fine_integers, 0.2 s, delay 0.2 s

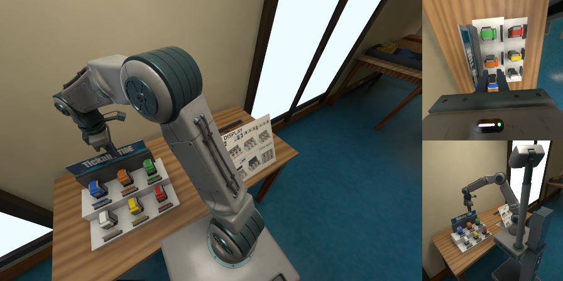R 492 267 317, 0 -1 -100, -100 -2 0, 18. Base. Camera -7 113 788, 59 -32 -74, -47 -88 0
49218,26718,31689,22422,-21912,35,1842,0,0,0

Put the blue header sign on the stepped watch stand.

42057,22324,31766,22375,-21957,36,7030,1,-1,0
